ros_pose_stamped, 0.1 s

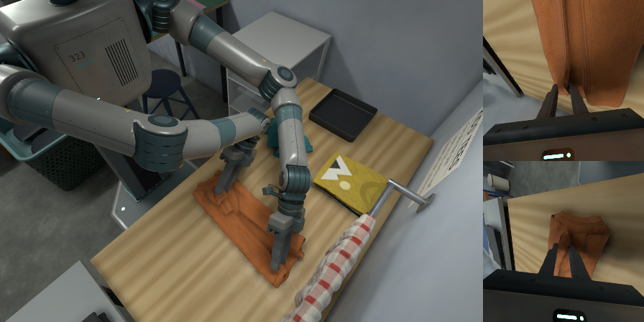R 484 62 822, 0 -62 -79, 8 78 -62, 28. L 772 -1 815, 32 -55 -77, 8 82 -56, 28. Base. Camera 825 -216 1608, -39 42 -82, 74 67 0
right_pose: {position: {x: 0.4843, y: 0.0615, z: 0.8216}, orientation: {x: 0.036, y: 0.944, z: -0.326, w: 0.013}}
right_gripper: {position: 0.0278}
left_pose: {position: {x: 0.7722, y: -0.0009, z: 0.8149}, orientation: {x: -0.010, y: 0.941, z: -0.296, w: 0.165}}
left_gripper: {position: 0.0280}
base: {forward: 0.0000, left: 0.0000, turn_left: 0.000}

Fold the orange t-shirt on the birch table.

right_pose: {position: {x: 0.4836, y: 0.0850, z: 0.8257}, orientation: {x: 0.036, y: 0.945, z: -0.325, w: 0.014}}
left_pose: {position: {x: 0.7721, y: 0.0228, z: 0.8135}, orientation: {x: -0.010, y: 0.941, z: -0.295, w: 0.166}}
base: {forward: 0.0000, left: -0.0001, turn_left: 0.000}
